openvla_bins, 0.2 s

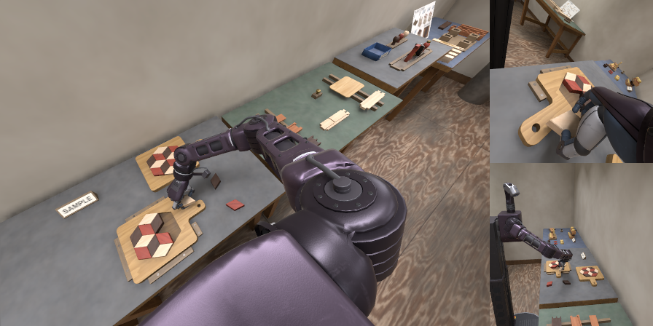R -224 144 664, 4 56 83, -56 70 -45, 21, tips 14 15 91, 14 61 92, 5 37 53, -8 34 48, -18 34 44. Base. Head -40 57. Camera 704, 0 -54 -84

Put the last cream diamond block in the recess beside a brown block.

113 146 117 128 106 91 19 128 128 128 128 128 128 128 128 128 128 128 128 128 128 128 128 128 128 128 128
